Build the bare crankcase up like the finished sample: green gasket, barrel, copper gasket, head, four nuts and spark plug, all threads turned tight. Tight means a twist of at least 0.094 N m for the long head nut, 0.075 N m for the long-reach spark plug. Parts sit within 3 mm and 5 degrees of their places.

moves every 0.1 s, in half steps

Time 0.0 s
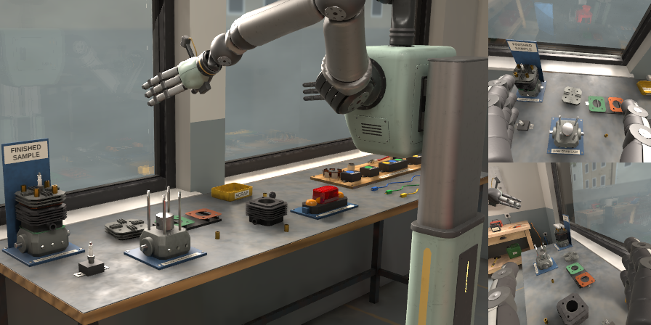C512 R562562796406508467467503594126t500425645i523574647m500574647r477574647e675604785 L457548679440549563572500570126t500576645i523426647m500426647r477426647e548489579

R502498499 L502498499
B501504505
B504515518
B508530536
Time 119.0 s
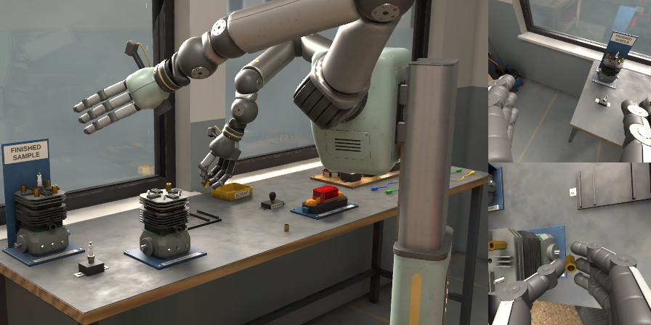C512 R476616718456589508563524574010t500487644i523511646m500514647r477512646e544517766 L436547579422549539544500590126t500576645i523426647m500426647r477426647e557490515

R467444449529434498500e478456469
R462448446527432496500e477462468
R459456443526434494500e473470466
R457462440524434491500e466472458
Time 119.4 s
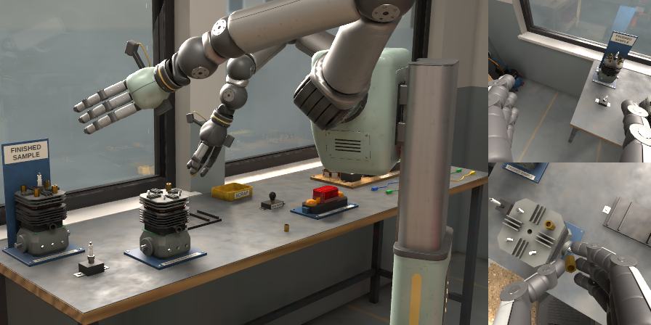C512 R467605706456590504519505598010t500487644i523511646m500514647r477512646e538507757 L436547579422549539544500590126t500576645i523426647m500426647r477426647e558490515

R454470437519436479500
R450478435518438468500
R447488430516440459500
R447500430511446456500
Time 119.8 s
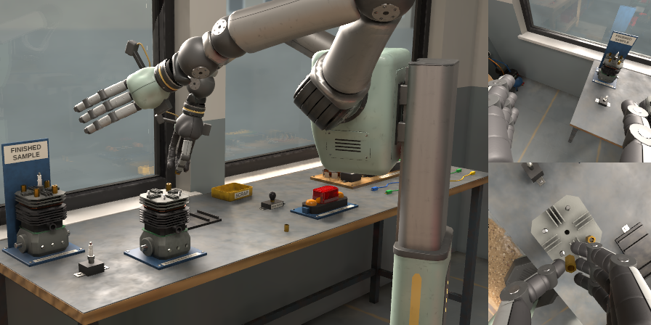C512 R456602692479598500472494596010t500487644i523511646m500514647r477512646e525502740 L436547579422549539544500590126t500576645i523426647m500426647r477426647e558490515

R449518433506456459500
R457534443505466468500
R474538462502482480500
R492534483
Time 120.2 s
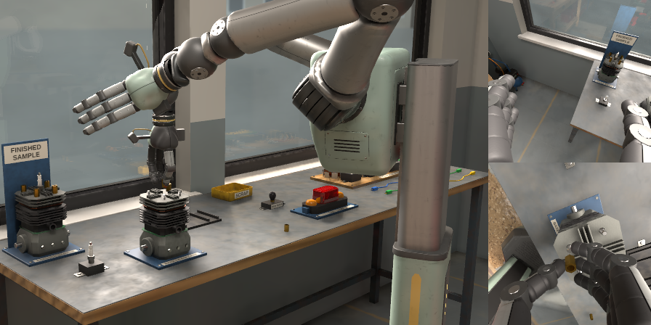C512 R449609682501600500453500588010t500487644i523511646m500514647r477512646e511507717 L436548579422549539544500590126t500576645i523426647m500426647r477426647e558490515

R500522497500500500500
hold
hold
hold
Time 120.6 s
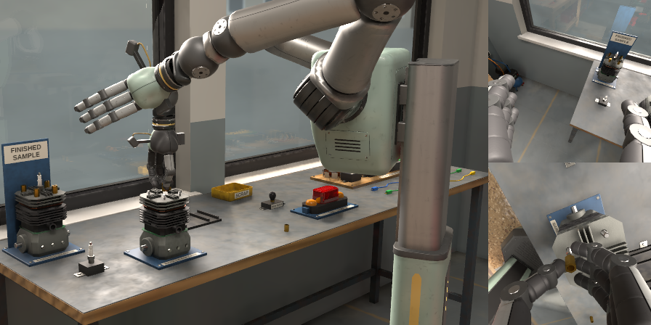C512 R449611682500600500453500588010t500487644i523511646m500514647r477512646e510509716 L436547579422549539544500590126t500576645i523426647m500426647r477426647e558490515

hold
hold
R500506497
R499512496
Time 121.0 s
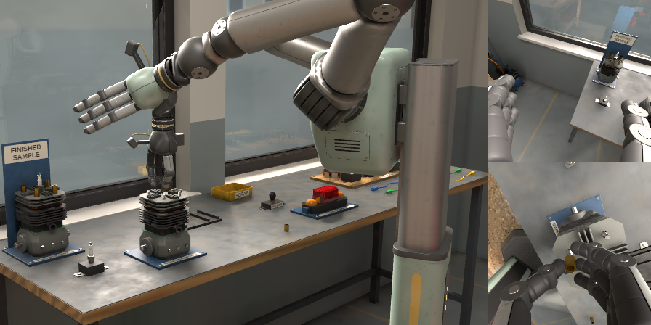C512 R448611682500600500453500588010t500487644i523511646m500514647r477512646e510509716 L436547579422549539544500590126t500576645i523426647m500426647r477426647e558490515

R501512494
R501506494500502500500
R502504496500514500500
R503504498500530500500
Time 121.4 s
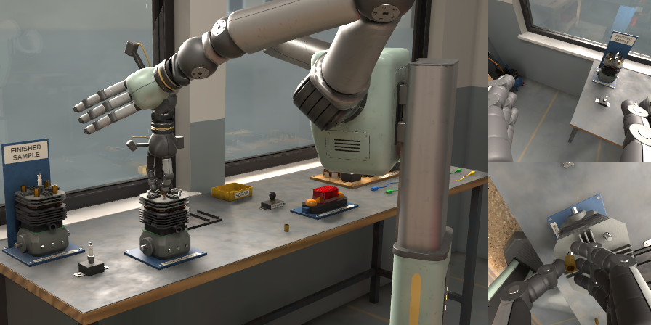C512 R448613681500600500460500591010t500487644i523511646m500514647r477512646e509511716 L436547579422549539544500590126t500576645i523426647m500426647r477426647e558490515

R502504499501536502500
R500506497501536502500
R502506496500538500500
R502506496500538500500
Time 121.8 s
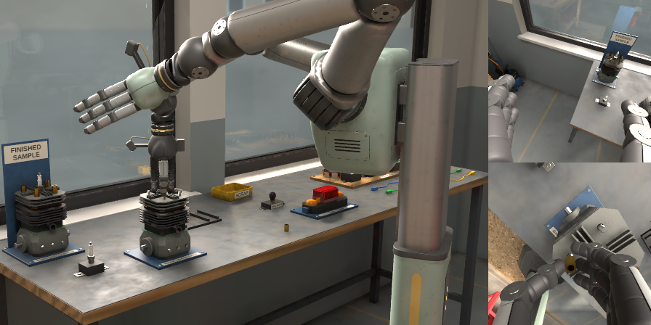C512 R448614681500600500487500599010t500487644i523511646m500514647r477512646e509514717 L436547579422549539544500590126t500576645i523426647m500426647r477426647e558490515

R502506496500538500500
R503508498500534500500
R502504496500520500500
hold
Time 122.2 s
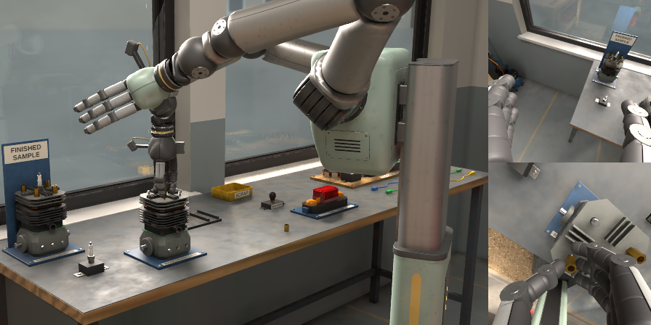C512 R448615681500600500507500600010t500487644i523511646m500514647r477512646e508516718 L436547579422549539544500590126t500576645i523426647m500426647r477426647e558490515

hold
R502500496500544500500i500499500m500494498
R503500498500588500500t500505498i500498499m500492497r500498499
R503500498500604500500t500506498i500497499r500497499e497516502
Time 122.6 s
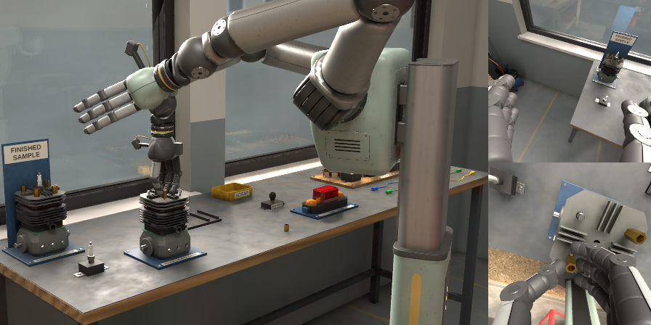C512 R448615682501600500547500588009t500487644i523510646m500514647r477511646e508519719 L436547579422549539544500590126t500576645i523426647m500426647r477426647e558490515

R505500496501608502500e497510500
R505498496501606502500t500506498m500492497e498504497
R505498496500606500500e499504498
R505498493500606500500m500491497e499506498
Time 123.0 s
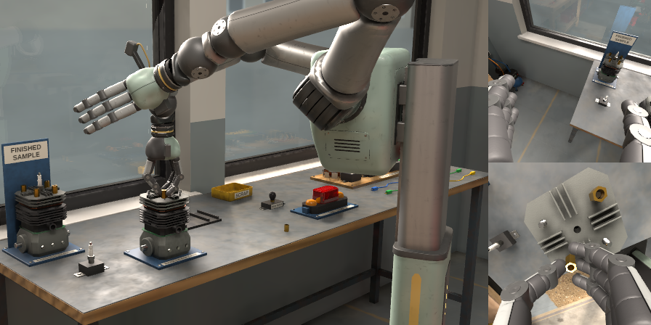C512 R448615682500600500596499528009t500487644i523508645m500514647r477509645e508518719 L436548579422549539544500590126t500576645i523426647m500426647r477426647e558490515

R505498493498606501500i500499500e497508500
R503498495500606503500e497508500
R503498495501608502500e496508495
R504498492500608500500e498498491
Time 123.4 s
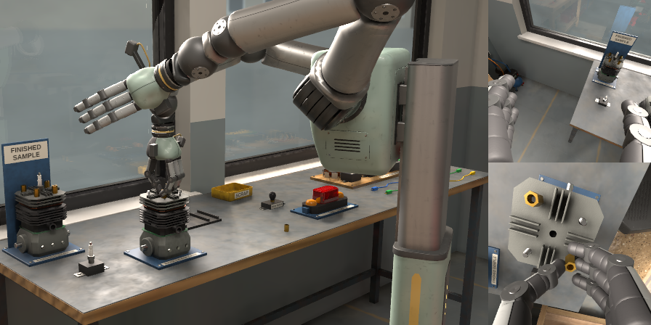C512 R448615682500600501587500451009t500487645i523507645m500513647r477509645e508519719 L436547579422549539544500590126t500576645i523426647m500426647r477426647e558490515

R501498492498606501500e498502494
R502498493498608501500e498504497
R502498493498606501500e498504497
R501498492500606500500
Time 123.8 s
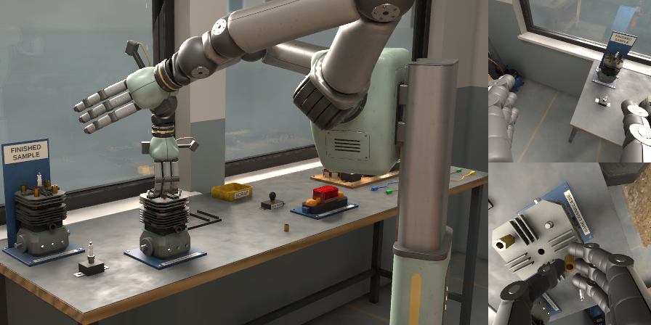C512 R449615682500600500525500403009t500486645i523507645m500513646r477509645e508518719 L436547579422549539544500590126t500576645i523426647m500426647r477426647e558490515

R501498492500608500500e496508495
R499498493500606503500t500509497m500494498r500499500e498504497
R499496493500608503500e498504497
R501498494498608501500e498506497
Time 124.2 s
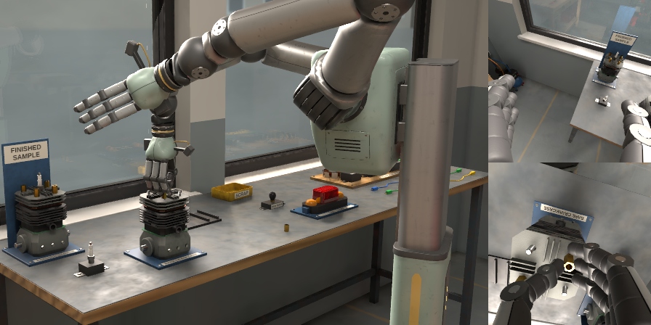C512 R449615682500600500448501414009t500485645i523507645m500512646r477508645e508519719 L436547579422549539544500590126t500576645i523426647m500426647r477426647e558490515

R498498494498606501500t500510496e496508495
R498498494501608502500e498504494
R498498494501606502500t500507497m500496498e498504494
R498498494500606503500t500502499m500498499
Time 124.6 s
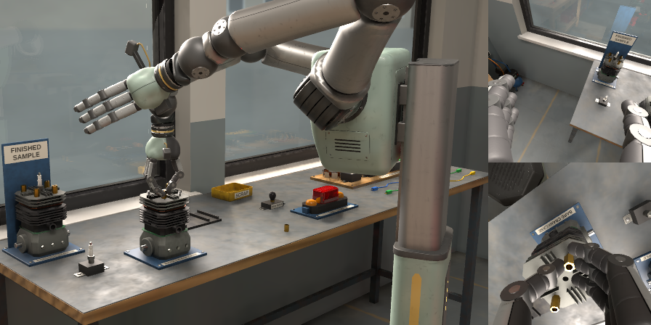C512 R448615682501600501403501477009t500485645i523507645m500512646r477508645e507519718 L436547579422549539544500590126t500576645i523426647m500426647r477426647e558490515

R499498496498590501500t500499500m500501500e498508501
R500500497500518500500i500501500r500501500
R499498496500436500500i500502500m500502500r500502500e502478486
R502500496500396500500t500499500m500502500
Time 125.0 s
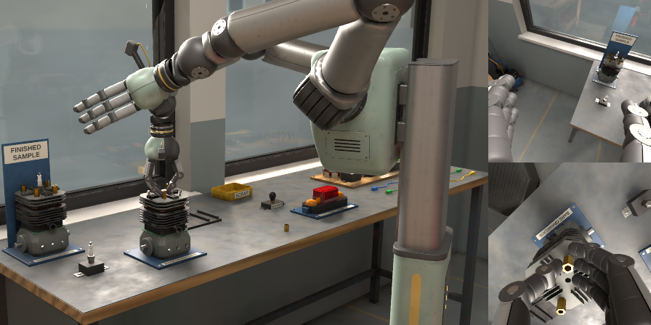C512 R448615681501600500404501472013t500483646i523508645m500513646r477509645e508517718 L436547579422549539544500590126t500576645i523426647m500426647r477426647e558490515

R503498498500390500500t500498499i500504500m500504500r500504500
R502500499500388500500t500496499i500505500r500505500
R500500500500388500500i500504500r500504500
R503500498502388499500
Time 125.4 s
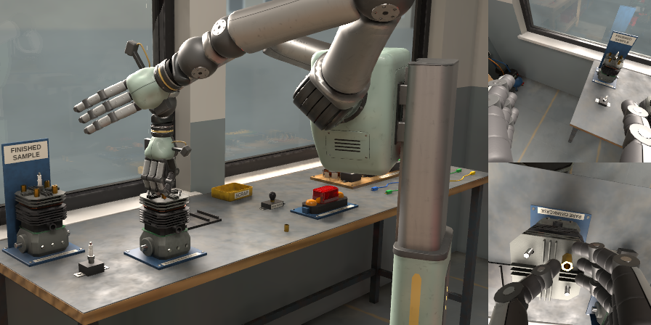C512 R448615681500600500457500410020t500479645i523512645m500517646r477514645e509511715 L436547579422549539544500590126t500576645i523426647m500426647r477426647e558490515

R505500496502388499500t500500499i500503501r500503501
R503500498500388500500t500501500i500504501r500503501
R503500498500388500500e499500496
R504500499502388499500t500501500i500503501e497508500
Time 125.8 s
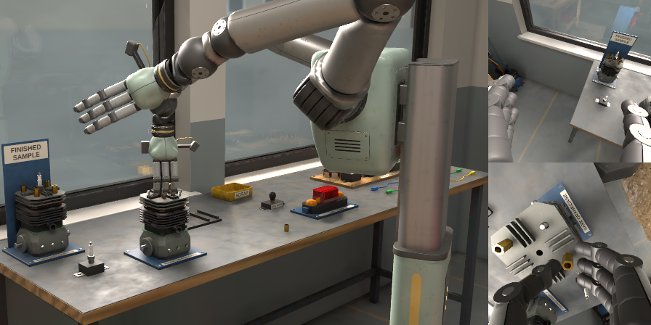C512 R448615681500600500537500407020t500480645i523516646m500517646r477516646e510507713 L436547579422549539544500590126t500576645i523426647m500426647r477426647e558490515

R502500499500388497500t500501500r500501500e497512502
R502500499500388497500e497508500
R503500498500390500500e497508502
R503500498500388500500e498506501
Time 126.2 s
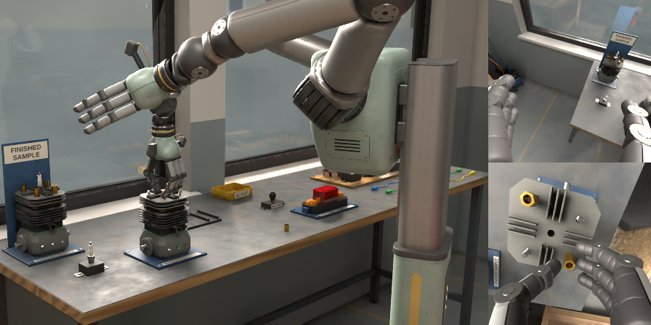C512 R448615681500600500594500466019t500480645i523517646m500517646r477517646e510507713 L436548579422549539544500590126t500576645i523426647m500426647r477426647e558490515

R503500498500388500500e496508498
R503500498502388499500e496508498
R502500499500388500500e496508498
R502500499500390500500e498504497
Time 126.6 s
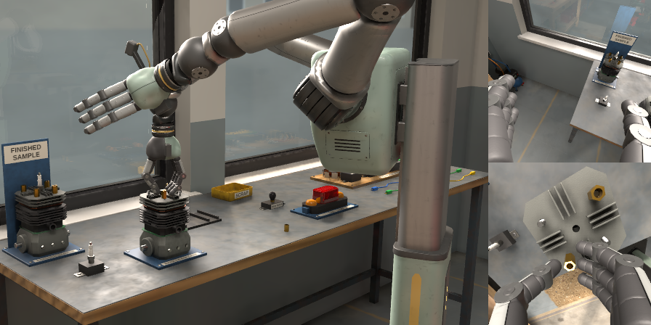C512 R449615682500600500589500546019t500480645i523517646m500517646r477517646e510507713 L436548579422549539544500590126t500576645i523426647m500426647r477426647e558490515

R502500499500388500500e496510501
R500500497502386499500e494512499
R500500497502390499500e496512498
R502500496500388500500e496508498
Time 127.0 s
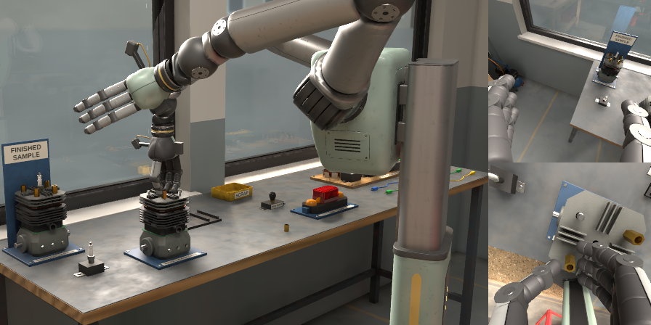C512 R448615682500600501525499597019t500481645i523517646m500517646r477517646e510507713 L436548579422549539544500590126t500576645i523426647m500426647r477426647e558490515

R502500496499388498500t500501500i500499500m500499500r500499500e498506497
R502500499500388500500t500505500i500495500m500495500r500496500e496504495
R502500499500396500500
R502498499502434499500t500505500i500495500m500495500r500496500
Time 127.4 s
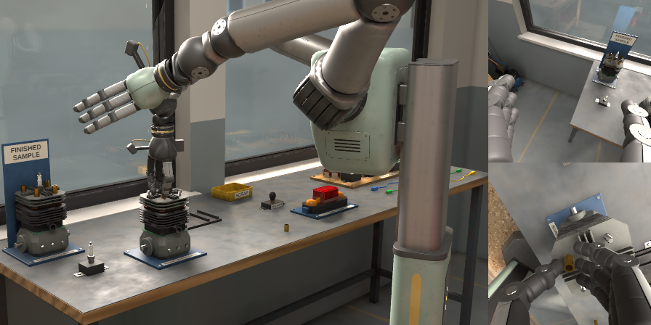C512 R448615682500600500450500587012t500484645i523513647m500513647r477514646e510506712 L436547579422549539544500590126t500576645i523426647m500426647r477426647e558490515

R502498496500476500500t500505500i500496500m500496500r500496500
Rt500502499i500499500m500499500r500501500
R502500499500500500500t500505498i500499499m500497499r500499500
Rt500507496i500498498m500495497r500498498
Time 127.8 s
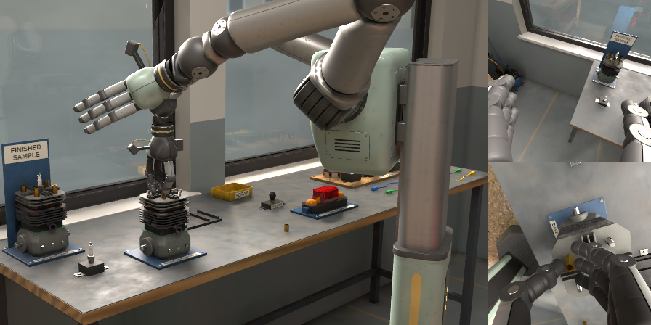C512 R448615682500600500446500584010t500485645i523511646m500513647r477512646e510505711 L436547579422549539544500590126t500576645i523426647m500426647r477426647e558490515

R500500497500508500500r500497499
R500500497500546500500t500509497i500497499m500494498r500497499
R502498499501586502500t500508497
R502498499501604502500
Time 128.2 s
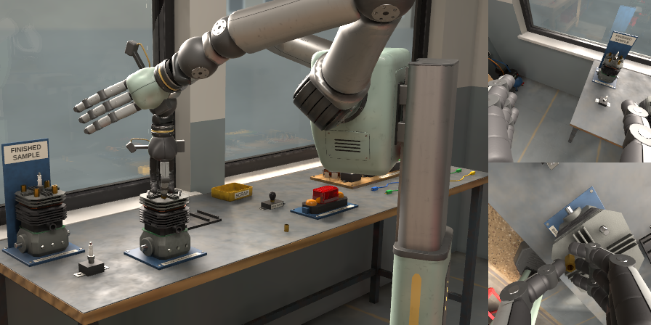C512 R448615682500600500486500599009t500487644i523508645m500513647r477509645e510508713 L436547579422549539544500590126t500576645i523426647m500426647r477426647e558490515

R502500499500608500500
R503498498500608500500
R503498498501608502500
R505500496501608502500m500492497r500499500
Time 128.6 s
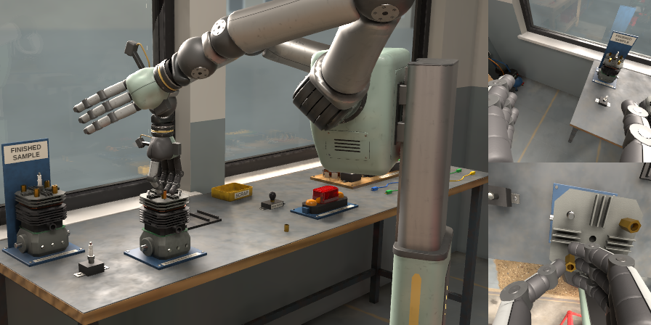C512 R448615682500600501562499578009t500487644i523507645m500514647r477509645e508514717 L436548579422549539544500590126t500576645i523426647m500426647r477426647e558490515

R505500496498608501500
R505500496498606501500
R503500495500608500500e494520499
R503500495500608500500e497498490
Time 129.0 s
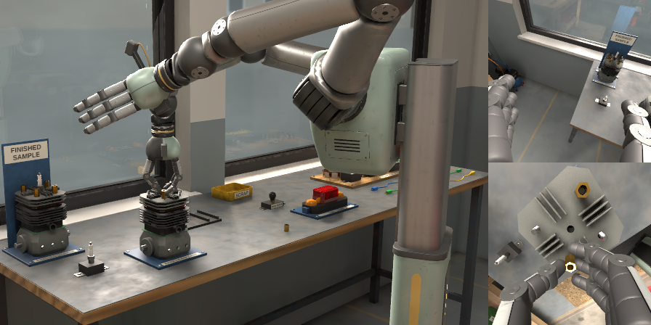C512 R448615682500600500600500509009t500487644i523507645m500513647r477508645e508519720 L436547579422549539544500590126t500576645i523426647m500426647r477426647e558490515

R502498493501606502500
R502498493501606502500e496508495
R503500495500608500500e498504494
R502500493498610501500e498506497
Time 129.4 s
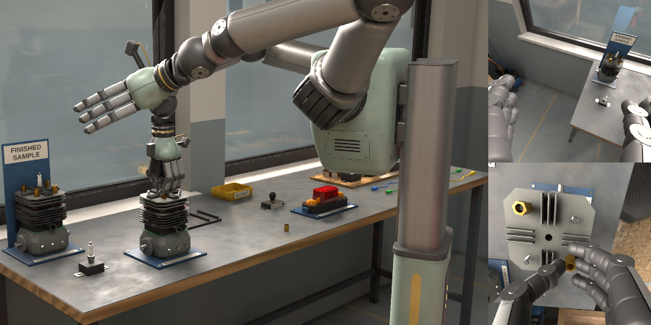C512 R448615682500600501576500435009t500487644i523507645m500513647r477508645e508518719 L436548579422549539544500590126t500576645i523426647m500426647r477426647e558490515

R502500493498608501500e498506497
R502500493500608500500e496508495
R501498492500608500500e496508495
R499500493500610503500e496506495
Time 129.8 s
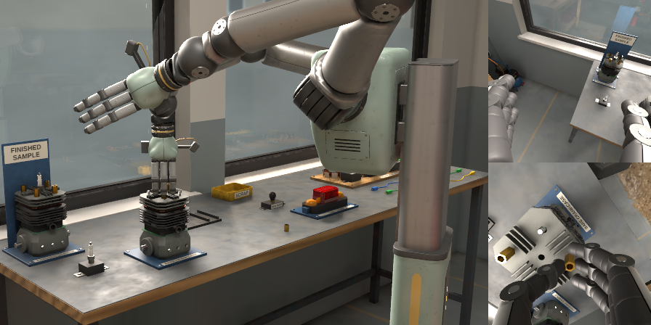C512 R449615682501600500505500400009t500486644i523507645m500513647r477508645e508519719 L436547579422549539544500590126t500576645i523426647m500426647r477426647e558490515

R499500493500608503500e498504497
R498498494498608501500e497502493
R498500494500608500500e498506494
R498500494501608502500t500508497e498510497
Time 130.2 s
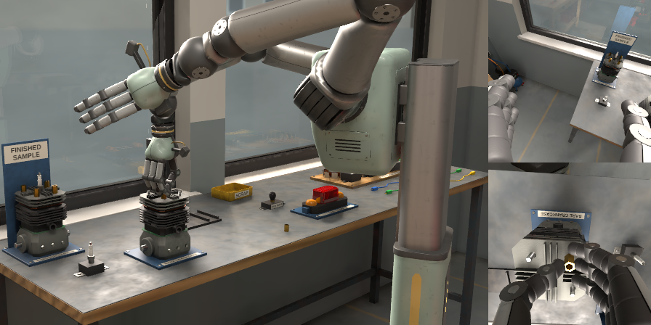C512 R449615682501600501431501428009t500486644i523507645m500512646r477508645e508519719 L436547579422549539544500590126t500576645i523426647m500426647r477426647e558490515

R499500496500608503500t500506498m500495498e498506501
R499500496500606503500t500502499m500499499e497508500
R498500497500594500500t500500499m500501500e499502496
R499500496500518500500t500499500i500501500r500501500
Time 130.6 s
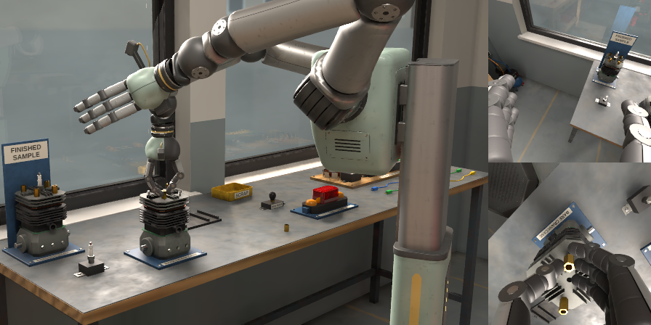C512 R448615682501600500401501487011t500484645i523507645m500513646r477508645e508519719 L436547579422549539544500590126t500576645i523426647m500426647r477426647e558490515

R499500496500436500500i500502500m500501500r500502500
R500500497500396500500t500500499m500502500
R502498499500390500500t500498499i500504500m500504500r500504500
R502500499500388500500
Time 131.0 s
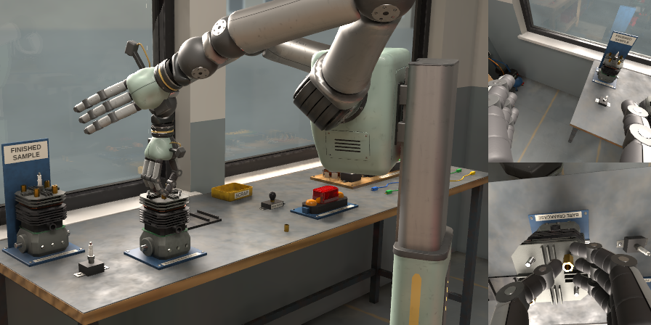C512 R448615681500600500437500423016t500482645i523510645m500515646r477511645e508514717 L436547579422549539544500590126t500576645i523426647m500426647r477426647e558490515

R503500498500388500500
R503500498502390499500t500499500e503476478
R503500498502388499500t500500501i500502500m500501500r500502500
R503498498500388500500i500504501r500503501e499496493
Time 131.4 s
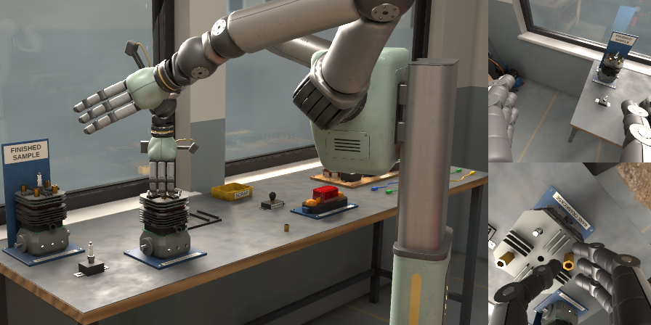C512 R448615681500600501515501401018t500481645i523512645m500517646r477513645e509508713 L436547579422549539544500590126t500576645i523426647m500426647r477426647e558489515

R505500496499390498500i500504501r500504501e497510502
R504502499500390497500i500504501e497510500
R503500500502388499500i500503501r500502501e498506497
R503500498500390500500i500502501e497506500
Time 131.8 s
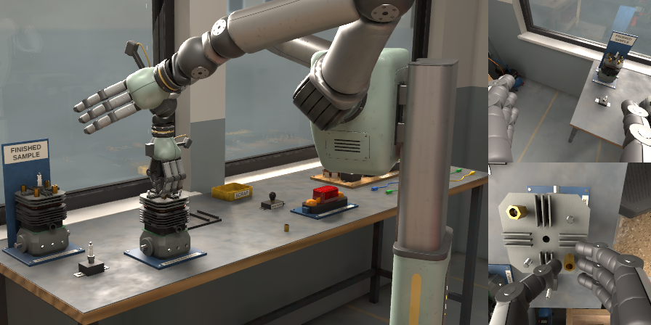C512 R449615682500600500583500444019t500481645i523517646m500517646r477517646e510508713 L436547579422549539544500590126t500576645i523426647m500426647r477426647e558490515

R502500496500390500500r500501501e497506500
R502500499500388500500e498504497
R502500499500386500500e497508500
R502500499500386500500e496510501
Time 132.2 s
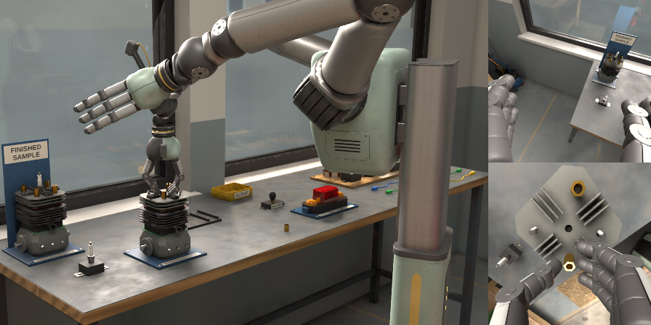C512 R449615682500600500597500525019t500481645i523517646m500517646r477517647e510507713 L436547579422549539544500590126t500576645i523426647m500426647r477426647e558490515

R502500499502390499500e496512501
R500500497502390499500e496510498
R502500496500390500500e498504497
R502498496500386500500e498504497
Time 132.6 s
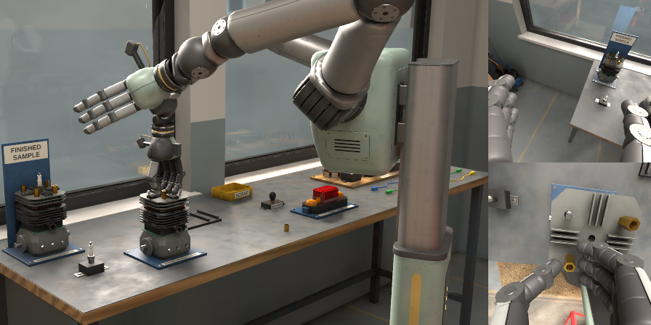C512 R448615682500600500547500588018t500481645i523517646m500517646r477517647e510507713 L436547579422549539544500590126t500576645i523426647m500426647r477426647e558490515

R502500499502388499500e496510498
R502500499502388499500e494514502
R500500497499390498500t500502500i500499500m500499500r500498500
R500500497499388498500t500505500i500496500m500495500r500494500
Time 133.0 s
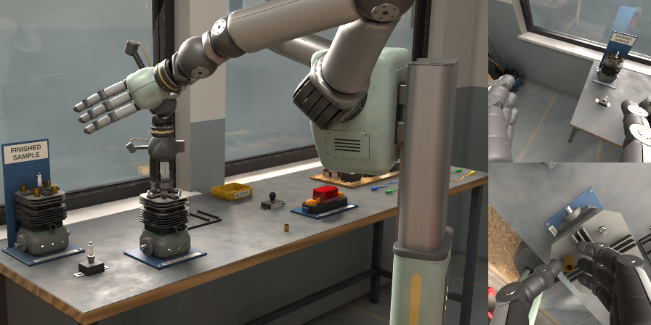C512 R448615682500600500466500594018t500482645i523517646m500517646r477517647e510507712 L436547579422549539544500590126t500576645i523426647m500426647r477426647e558489515

R502500496500396500500t500505500
R502498496500436500500t500501500i500495500m500495500r500494500
R503500500500476500500i500495500m500496500
R503500500t500504498i500500499m500499499r500499499
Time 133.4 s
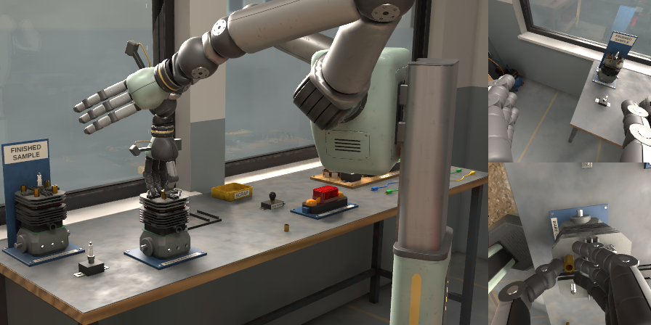C512 R448615682500600500432500573012t500483645i523512646m500513647r477511647e511503709 L436547579422549539544500590126t500576645i523426647m500426647r477426647e558490515

Rt500508497i500499499m500498499r500498499
R502500496500508500500t500511496i500499499m500497498r500497498
R500500497501546502500
R502498499501588502500i500498499m500495498
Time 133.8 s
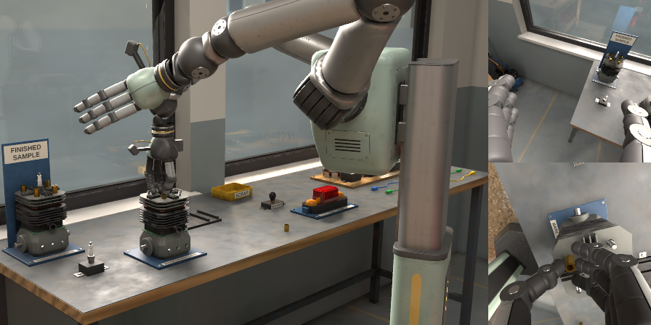C512 R448615681500600500451500587009t500487644i523511645m500514646r477508645e511504710 L436547579422549539544500590126t500576645i523426647m500426647r477426647e558490515

R500498500500608500500
R500500500500612500500m500494498r500499500
R503498500501612502500
R504498499501610502500
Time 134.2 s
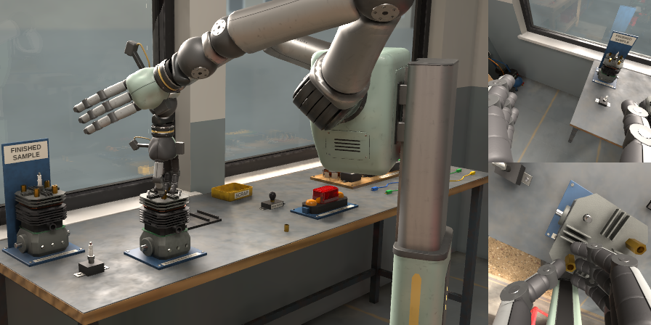C512 R448615682500600500531500595009t500487644i523510645m500514646r477507645e509510715 L436548579422549539544500590126t500576645i523426647m500426647r477426647e558489515

R503500498500610500500
R503500498500612500500
R505498496500610500500m500493498
R505498496501612502500
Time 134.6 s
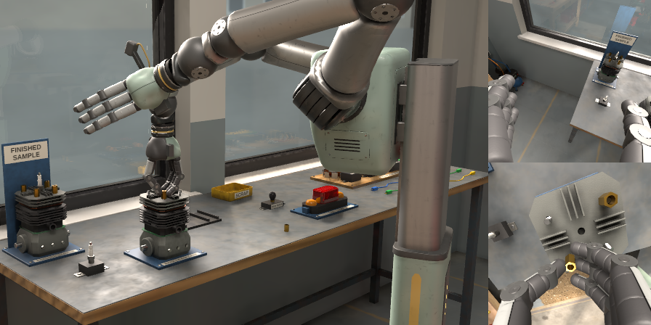C512 R448615682500600500591500541009t500487644i523510645m500514647r477507645e508517719 L436548579422549539544500590126t500576645i523426647m500426647r477426647e558490515

R505498496501610502500e496518501
R503500495500610500500e499504496
R505498493500610500500e498508497
R503498495501612502500i500499500e498506497
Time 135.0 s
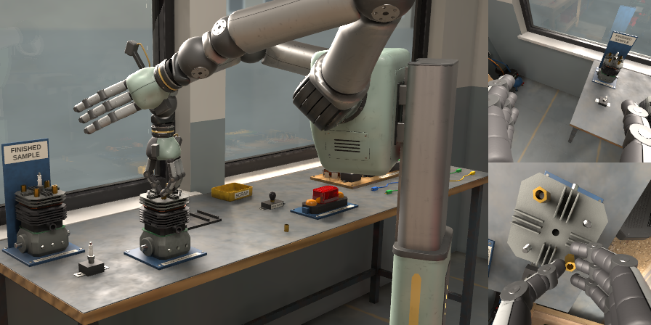C512 R449615682501600500592500461009t500486645i523510645m500513647r477507645e508519719 L436547579422549539544500590126t500576645i523426647m500426647r477426647e558490515

R502500493500610503500e498500494
R502498493498610501500e498504497
R502498493498610501500e496506495
R499500493500610500500t500508497e498510497
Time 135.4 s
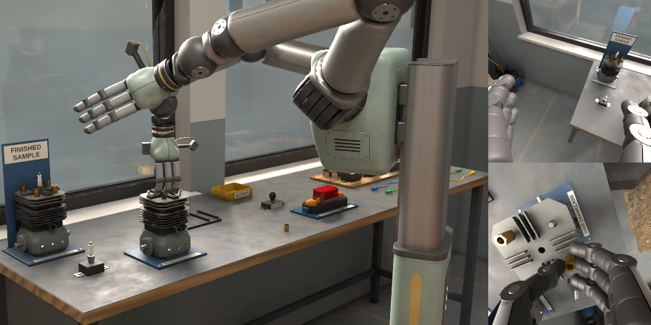C512 R449615682500600500533500406009t500487645i523509645m500513647r477507645e508519719 L436547579422549539544500590126t500576645i523426647m500426647r477426647e558490515

R499500493500610500500e498510497
R499500493501610502500e498504494
R499498493501610502500e498504494
R498498494500610503500e498506497
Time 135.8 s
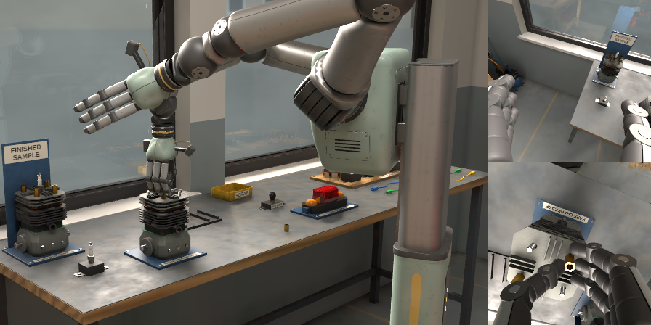C512 R449615682501600501453501412009t500486645i523509645m500513647r477507645e508519719 L436547579422549539544500590126t500576645i523426647m500426647r477426647e558490515

R498500494500612503500e499504498
R499500496498608501500t500506498m500495498e497508500
R498500497498610501500t500502499m500498499e498504497
R498500497501596502500t500499500m500501500
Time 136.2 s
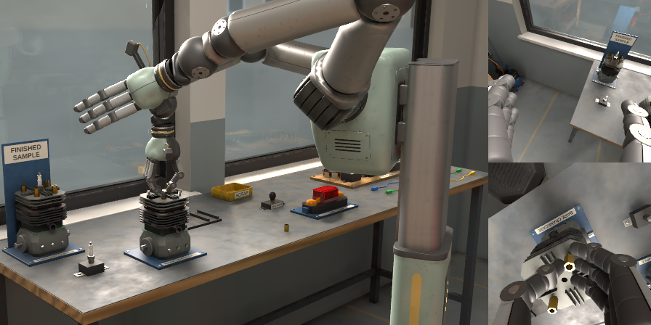C512 R448615682501600500404501473010t500485645i523509645m500513647r477507645e508519719 L436547579422549539544500590126t500576645i523426647m500426647r477426647e558490515

R499498496501520502500i500501500r500501500
R499500496500434500500i500502500m500502500r500502500
R500500497500396500500t500500499m500502500
R503500498500390500500t500498499i500504500m500504500r500504500
